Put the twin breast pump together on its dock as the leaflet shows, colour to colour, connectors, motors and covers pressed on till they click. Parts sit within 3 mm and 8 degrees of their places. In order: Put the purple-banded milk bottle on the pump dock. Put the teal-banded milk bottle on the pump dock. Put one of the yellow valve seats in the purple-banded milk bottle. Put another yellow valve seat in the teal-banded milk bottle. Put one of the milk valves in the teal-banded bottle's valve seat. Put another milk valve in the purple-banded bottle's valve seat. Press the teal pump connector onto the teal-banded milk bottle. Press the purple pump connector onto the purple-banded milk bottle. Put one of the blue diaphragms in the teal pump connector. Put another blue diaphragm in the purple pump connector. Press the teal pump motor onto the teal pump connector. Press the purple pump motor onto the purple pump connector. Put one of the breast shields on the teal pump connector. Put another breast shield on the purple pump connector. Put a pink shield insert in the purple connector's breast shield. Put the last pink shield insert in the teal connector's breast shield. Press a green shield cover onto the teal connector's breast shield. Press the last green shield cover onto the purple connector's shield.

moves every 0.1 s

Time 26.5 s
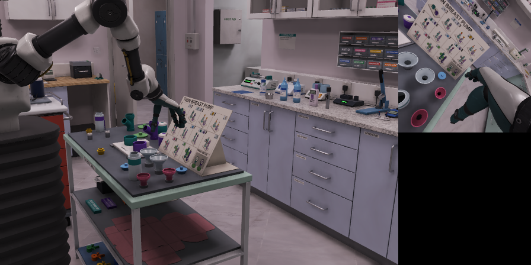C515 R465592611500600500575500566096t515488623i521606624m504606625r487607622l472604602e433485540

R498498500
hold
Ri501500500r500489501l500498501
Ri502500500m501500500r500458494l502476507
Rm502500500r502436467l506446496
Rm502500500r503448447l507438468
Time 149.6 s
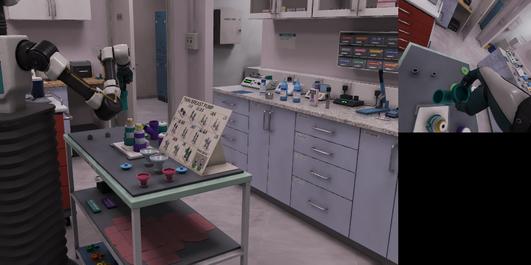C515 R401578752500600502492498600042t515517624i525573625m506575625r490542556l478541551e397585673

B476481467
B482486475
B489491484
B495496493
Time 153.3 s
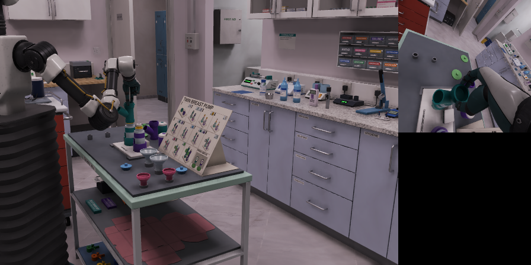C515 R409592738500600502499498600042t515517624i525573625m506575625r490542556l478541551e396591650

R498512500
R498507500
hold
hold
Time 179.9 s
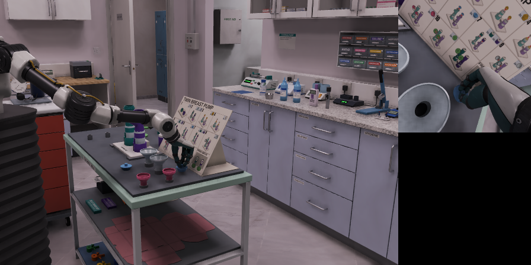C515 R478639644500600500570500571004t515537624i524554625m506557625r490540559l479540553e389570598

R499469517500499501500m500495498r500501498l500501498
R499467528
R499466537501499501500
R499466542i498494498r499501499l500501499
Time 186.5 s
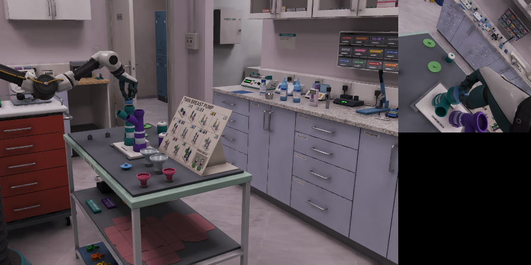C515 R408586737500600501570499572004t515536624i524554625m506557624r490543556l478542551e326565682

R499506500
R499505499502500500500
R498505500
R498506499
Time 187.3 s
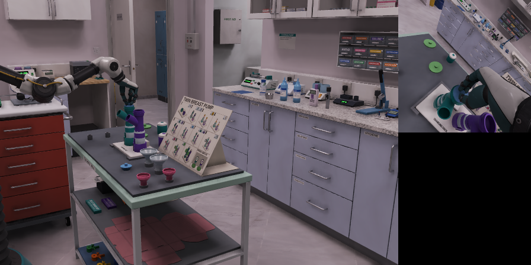C515 R409592737499600504570497572004t515536624i524554625m506557624r490543556l478542551e326567680

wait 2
Rt501504499i499497499m500498499
R498497499t500499500i500499500m500499500
Rt500498500i500502500m500502500
Rt500496500i500504500m500504500
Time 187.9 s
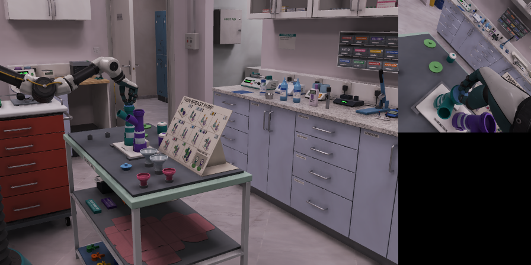C515 R408592737499600504570498572007t515534624i524555625m506559625r490543556l478542551e326567680

R499498500t500490500i500514500m500511500r500499502l500499501
Ri500515499m500511500r500497503l500500503
Ri500510500m500506501r500498506l500499503
Ri500503500r500499504l501498506
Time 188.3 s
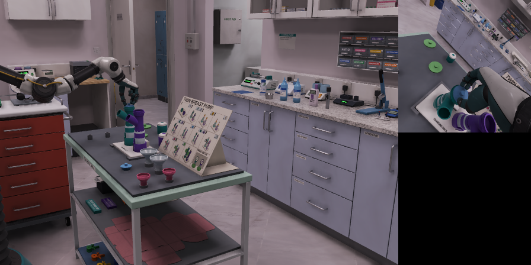C515 R409592737499600504570498572028t515525624i524569625m506569625r490540560l478541554e326567680

R498493498t500498500i500500501m500500501
R499483495499501501500r500501504l500500503
R501478486498505502500m500501500l500500502
R503482475497509503500r500500502
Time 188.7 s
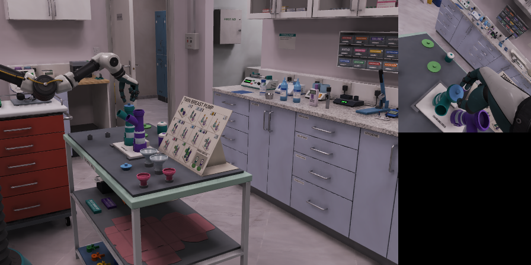C515 R409587734498600502573500569030t515524624i524569626m506569626r490541564l478540558e327565680

R505489463496513505500r500500502
R507492456495515506500r500499501
R507493453495517506500l501499501
R506494453495518505500
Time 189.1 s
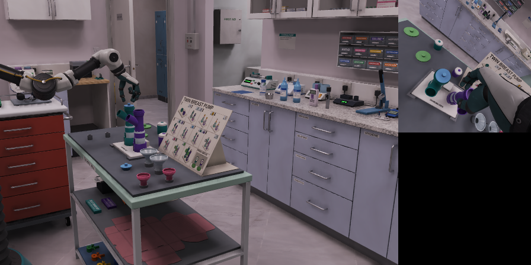C515 R412584716490599497585510551030t514524624i524569626m506569626r490540566l479539559e329562672

R504496454494518504500r500500501
R503499455494518504500
R503502456495518504500
R503506456495518503500
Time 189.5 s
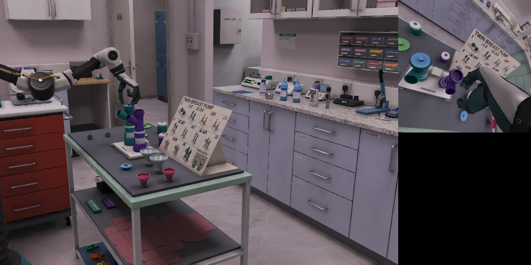C515 R414585698483598494595518527030t514524624i524569626m506569626r490540566l479539560e331561663

R503510455494519502500
R503513455494519501500
R502516456494519500500
R502520455494518499500
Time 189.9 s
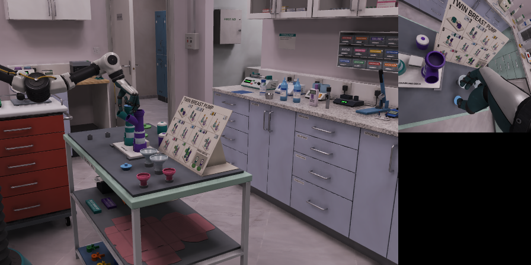C515 R416591680480597491598520500030t514524624i524569626m506569626r490540566l479539560e330560653

R502524455494518498500
R503529457495517496500
R504536462496514494500
R504543467498511492500
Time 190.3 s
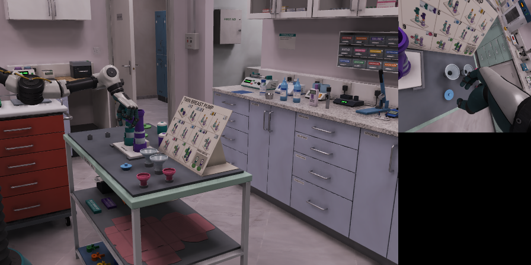C515 R418605664483598489596514477030t514524624i524569626m506570626r490540566l479539560e328561643

R502546475500507491500
R500545481502504491500
R498542487504501492500
R495538490505499493500
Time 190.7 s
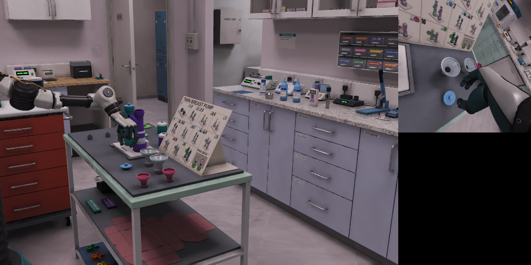C515 R419623657494600493596504473030t514524624i524569626m506570626r490540566l479539560e323565635

R494532493504498495500
R493527495504499496500
R493522496504499497500
R494517497503499498500
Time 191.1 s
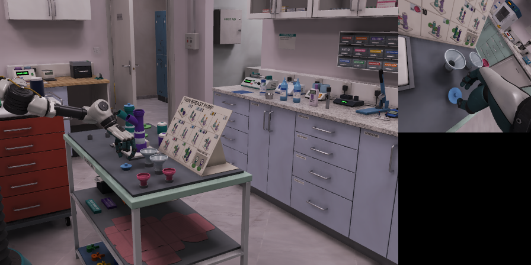C515 R418635654499600499597501475030t514524624i524569626m506570626r490540566l479539560e320568631

R495511498502499499500
R497505500
hold
hold
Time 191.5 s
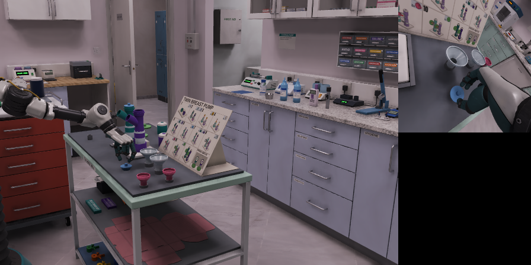C515 R417638654500600500597500475030t514524624i524569626m506570626r490540566l479539560e319570631

hold
hold
hold
R498497501
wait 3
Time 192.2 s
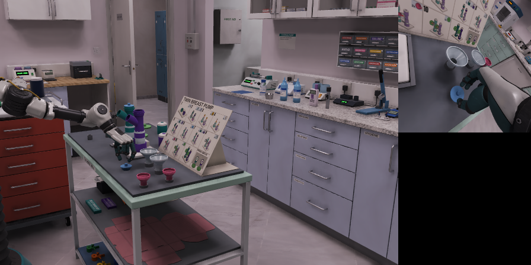C515 R417637654500600500597500475030t514524624i524569626m506570626r490540566l479539560e319570631

R499507501t501504501i500493500m500494500
R499515501500500499500
R499514502t500504500i500493499
R499505501t500506500i500493500m500494500
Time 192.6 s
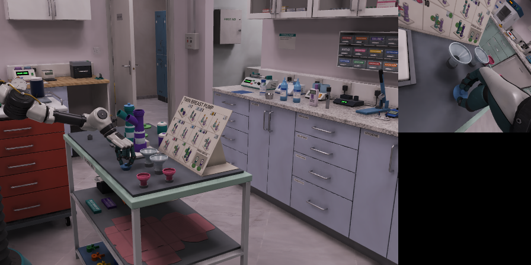C515 R417642655500600500597500475019t515528625i524562625m506564626r490540566l479539560e318574634

Rt500506500i500494500m500494500
R498499500i500494500m500494500
Rt500506500i499493500m500494500
Rt500506500i500494500m500499500
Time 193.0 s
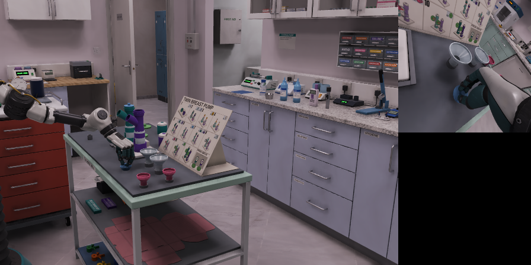C515 R417642655500600500597500476007t515534625i524554626m506557626r490540566l479539560e318574635

Rt500506499m500500499
Rt500505498i499497498m500496498r500500499
R498499500t501510497i498495498m500492497r500500497l500501498
Rt500504499i499498499m500496499r500500499l500500499
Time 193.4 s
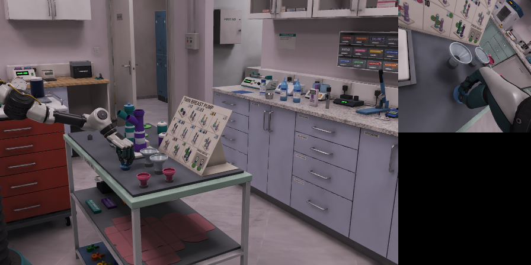C515 R417642655500600500597500475004t515536625i524552626m507557626r490540565l479539559e318574635

R498498500t500500501i501500501m500501501r500500501l500500501
R498497500500500501500t500497500i501503500m500504500l500500501
Rt500495500i500505500m500506500l500500501
R499492500t500489499i499515499m500511499
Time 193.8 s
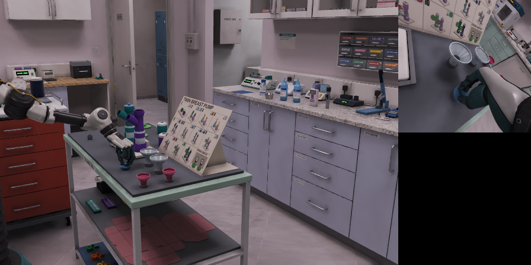C515 R417642655499600500597501475012t515532625i524556626m507562626r490540566l479539560e318574635

R498484500t500490499i500517499m500511499
R498482500i499512500m500506500
R497489500t500498500
hold
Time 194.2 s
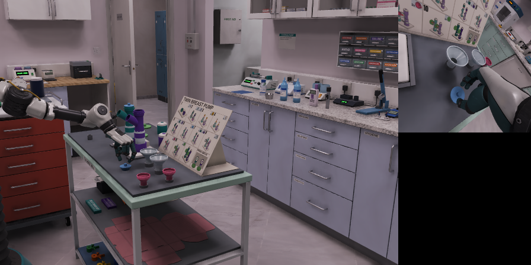C515 R417638654499600500597501475031t515524624i523570626m507570626r490540566l479539560e319570631

Ri500499500
hold
R499499500t500506500i500493500m500494500
R498506500500500499500
R496512500i500493500m500494500
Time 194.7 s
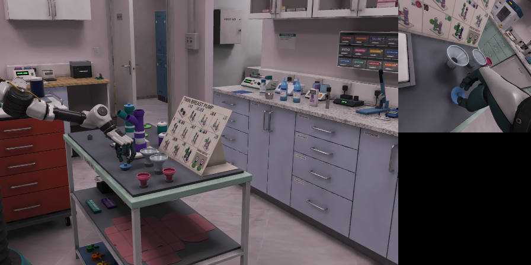C515 R417640654500600500597500475020t515529624i523564626m507565626r490540566l479539560e318571632

R496511501t500505500i500493500m500494500
R498504501t500504500i500493500m500494500
Rt500504500i500493499m500494499
R498499500t500505500i500493499m500494499
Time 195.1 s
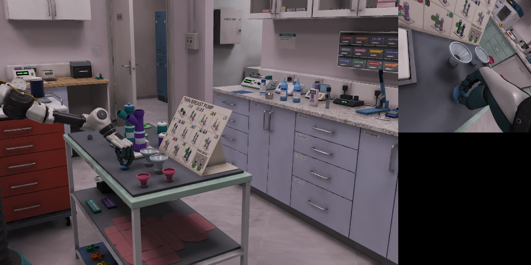C515 R417642655500600500597500475008t515533625i524556626m507558626r490540566l479539560e317574634

Rt500505500i500494500m500494500
Rt500502499i500499499m499499499
Rt500507497i499498498m499497498r500500498l500500498
Rt501513495i499496497m499495496r500500497l501500497
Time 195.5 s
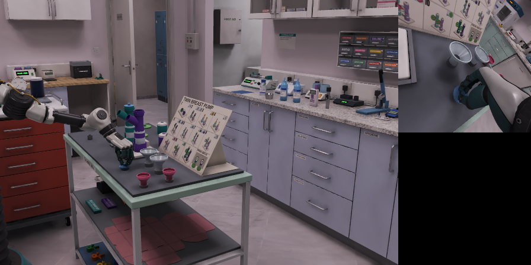C515 R417643654500600500597500475005t515535624i524554625m506557625r490540565l478539559e317574634

R499498500t501515495i499495498m500494497
Rt501513496m500493497r500500497l501501497
Rr500500497
R499492501499500500500l501500498
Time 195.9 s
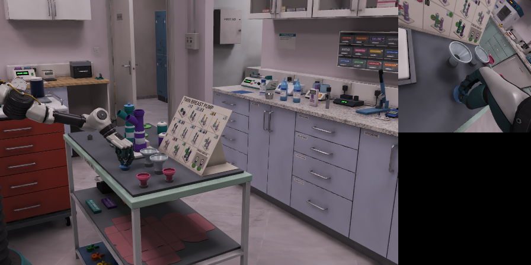C515 R417643654500600500597500475003t516536624i524553625m506557625r490540562l479540556e317574634

R500482501498501501500r500500497l500500498
R502470503497502501500
R502462506497502502500r500500497l500500498
R503455510496501503500
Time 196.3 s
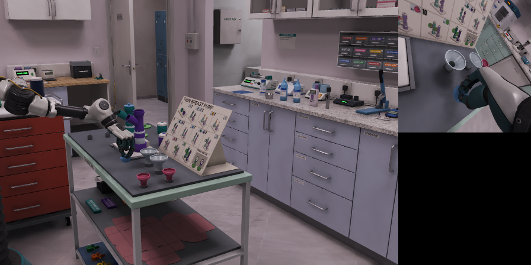C515 R418631656498600496596501473003t516536624i524553625m506557625r490540559l479540553e320569632

R503449515496500504500r500501498l500501498
R503447520497498504500
R503448524498496503500
R504449528500494502500t500511496r499501499l500501499
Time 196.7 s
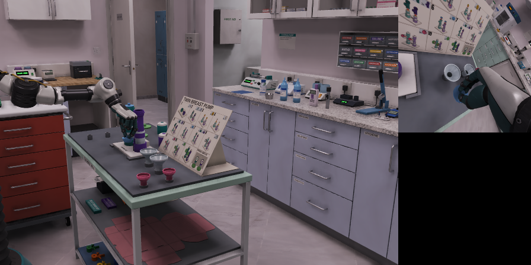C515 R420611664494599492597504477003t516536624i524553625m506557625r490541557l479541552e325562635

R504451530501492502500
R503454532502491501500
R503456535503489500500r500502499
R503459539504487499500
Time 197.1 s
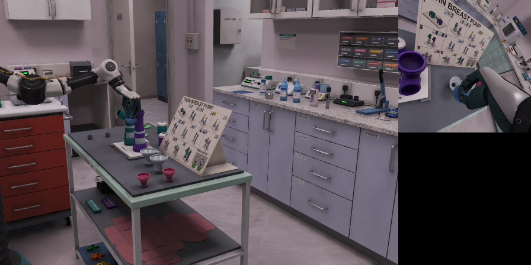C515 R422593677493600495599506490003t516536624i524553625m506557625r490542556l478541551e329561645

R503464543504486499500
R502472545504485499500
R502481546503485498500
R501489544503486497500
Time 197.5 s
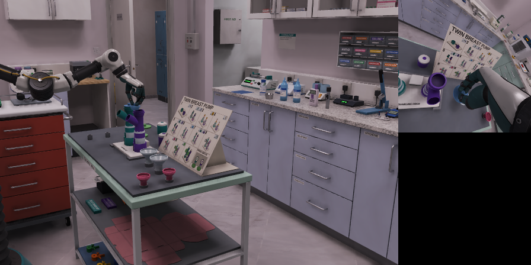C515 R424584696496600498599504511003t516536624i524553625m506557625r490543556l478541551e331560662

R500493540502488497500
R499496533502490497500
R498499527501492497500
R498502519501494498500
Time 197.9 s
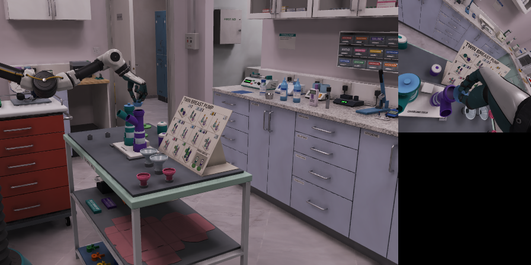C515 R424583709500600500597501525003t516536624i524553625m506557625r490543556l478541551e330560673

R498506511501496499500
R498506504
hold
R498499500500500499500
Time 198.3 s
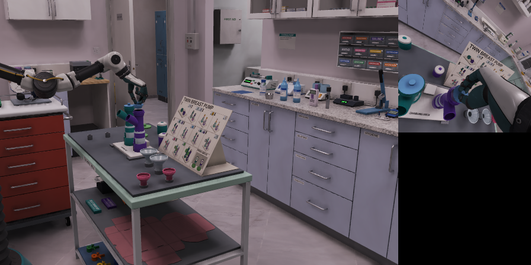C515 R424586711500600500596500527003t516536624i524553625m506557625r490543556l478541551e330561674

hold
hold
hold
hold
R497498498
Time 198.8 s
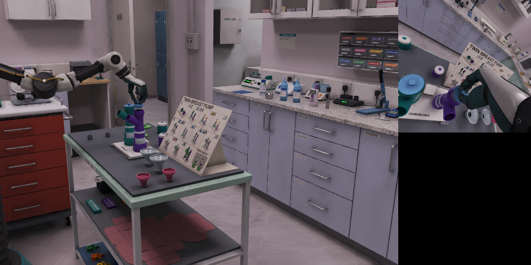C515 R424586711501600500596499527003t516536624i524553625m506557625r490543556l478541551e329561674

hold
hold
hold
R499501500
R499505500
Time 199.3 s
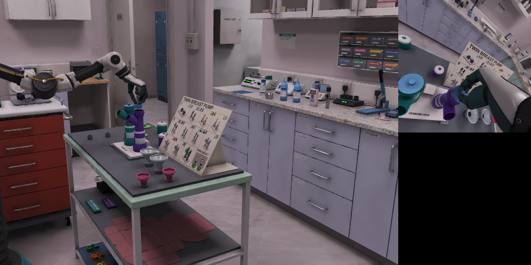C515 R424586711501600500596499527003t516536624i524553625m506557625r490543556l478541551e329562674

R499506500
R498506500
R498505499t499511496m499492496
R497506499
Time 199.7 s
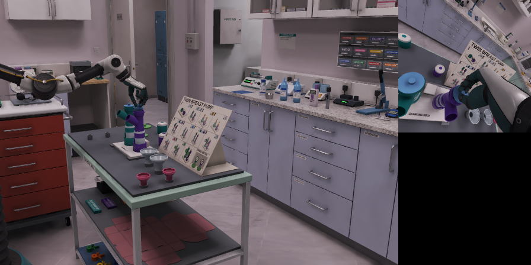C515 R425589711501600500596499527003t515536624i524553625m506557625r490543556l478541551e329563674

R498505499
R498505500
hold
R498500499
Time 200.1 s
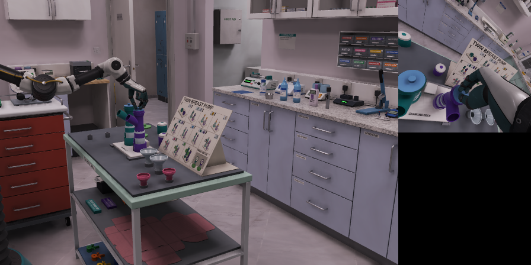C515 R425592711501600500596499527003t515536624i524552625m506556625r490543556l478541551e329564674

R498498499
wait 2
Rt500506498i499498499m500496498
R498497499t500499500i500499500m500499500
Rt500498500i500502500m500502500
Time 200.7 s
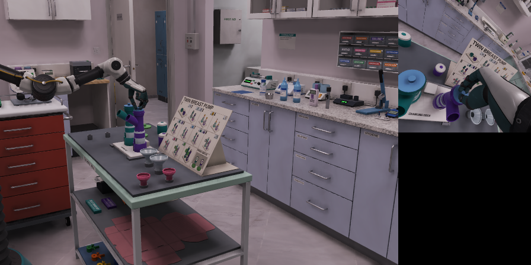C515 R425592711501600500596499527004t515535624i524553625m506557625r490543556l478541551e329564674

Rt500496500i500504500m500504500
Rt500490500i501514500m500511500r500499502l500499501
Rt500490500i500516500m500511500r500500504l501497503
Rt500494500i500511500m500507500r500499504l501498505
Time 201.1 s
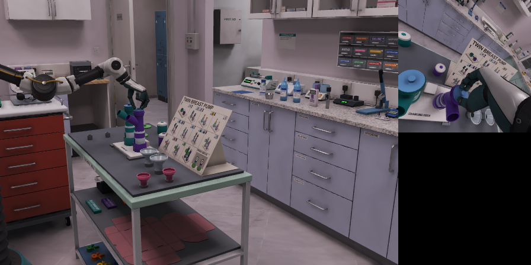C515 R425592711501600500596499527023t515527624i524564625m506566625r490542558l478540552e329564674

Rr500498506
R498497500t500496500i500505500m501505500r500498505
R498490500t500484501i500516501m501516500r500499504l500501503
R497482500t500474501i500526501m500526500
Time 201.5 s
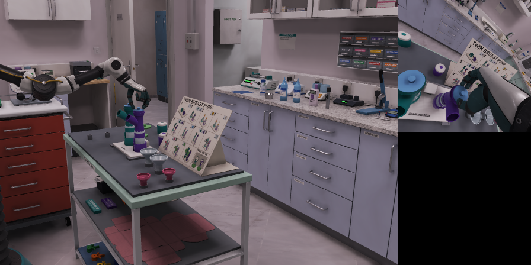C515 R425591711501600500596499527038t515520624i524574625m506574625r490541564l479539557e329563674

R497479499t500478500r500500502l500500502
R498481499l500500502
R498488499m500504500
Rl500500501
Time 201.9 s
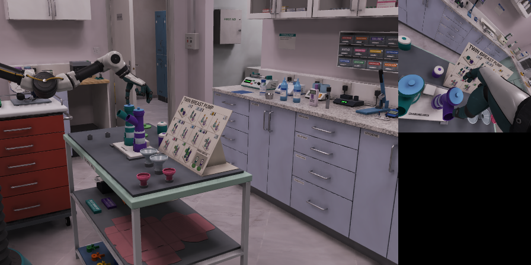C515 R425585711501600500596499527081t515499624i524595626m506595625r490541566l478539559e330561674

hold
hold
B502499501
B507497506
B515492514
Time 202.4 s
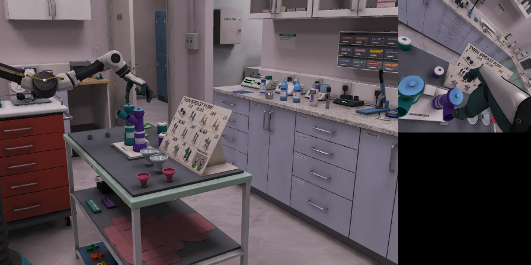C515 R425584712501600501596499528082t515498624i524595626m506595625r490540566l478539560e331561676

B523488523
B531484530
B538481535
B543478540
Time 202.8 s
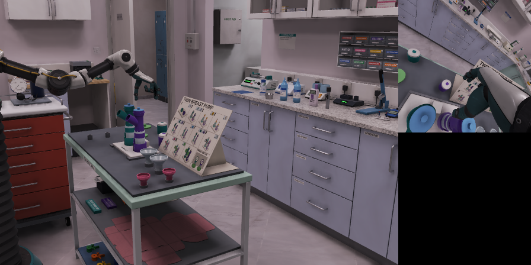C515 R433584737501600501594499535082t515498624i524595626m506595625r490540566l478539560e342560693

B546477543
B549476546
B549476545
B547477544
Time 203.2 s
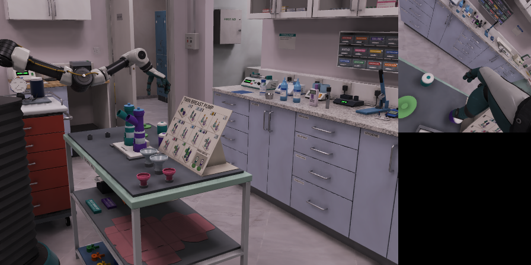C515 R443585777501600501588499547082t515498624i524595626m506595625r490540566l478539560e358561722

B543479541
B538481536
B532483530
B525487524
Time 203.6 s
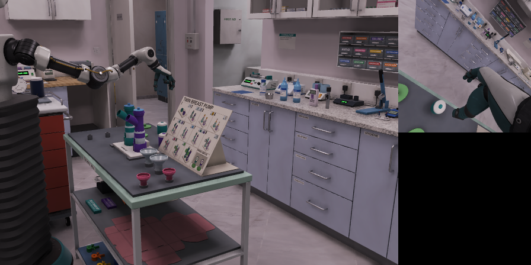C515 R446585813500600500583500556082t515498624i524595626m506595625r490540566l478539560e368561747

R497496496501500500500 B517491517
B509496508
R497497497
hold
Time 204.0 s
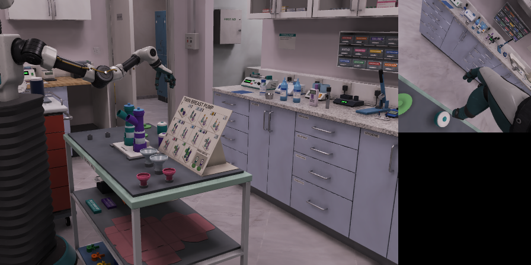C515 R446585823500600501581499559082t515498624i524595626m506595625r490540566l478539560e370561754

hold
hold
hold
hold
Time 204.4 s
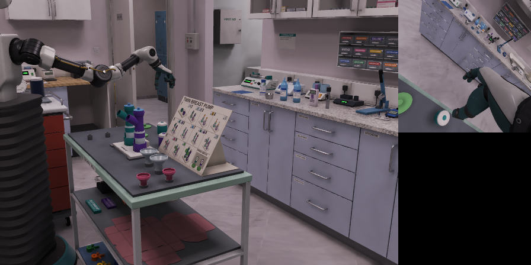C515 R446584822500600501581499559082t515498624i524595626m506595625r490540566l478539560e370561755

hold
hold
hold
hold
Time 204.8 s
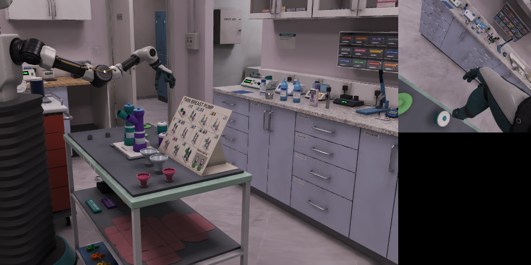C515 R446585822500600501581499559082t515498624i524595626m506595625r490540566l478539560e370561755

R498509495500501500500
R499521492500502499500
R499530488500503499500
R499533486500503499500
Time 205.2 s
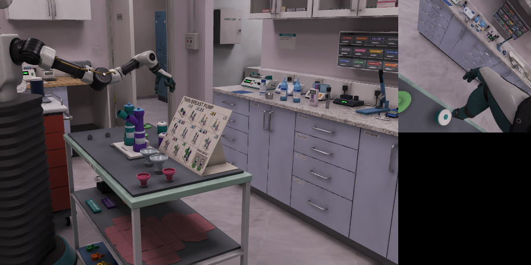C515 R446592820501600501582499557082t515498624i524595626m506595625r490540566l478539560e370565751

R498538483500503500500
R496541481500503500500
R495541480500503500500
R494538480
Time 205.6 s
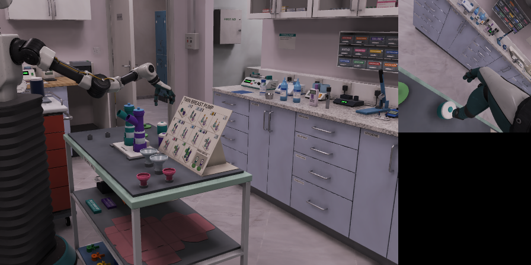C515 R445609813501600500585499553082t515498624i524595626m506595625r490540566l478539560e370572740

R494533481500502500500
R495529483
R495524487500501501500
R495520489
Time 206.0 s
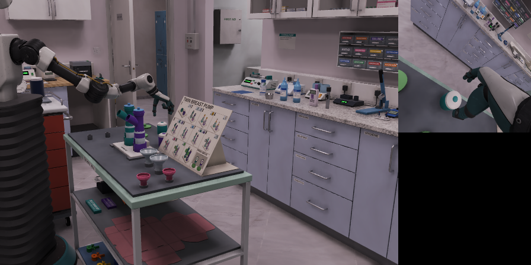C515 R444622806501600500586499552082t515498624i524595626m506595625r490540566l478539560e369576732

R496515493
R497511496
R498506498
hold
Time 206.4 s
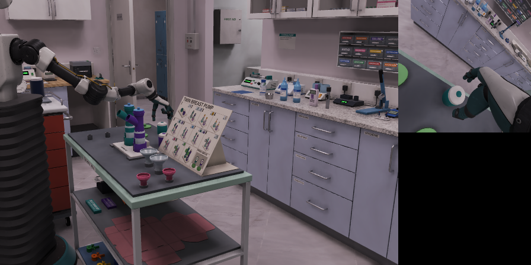C515 R443627805500600500586500551082t515498624i524595626m506595625r490540566l478539560e368578730

hold
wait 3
R499497501
hold
R499498500
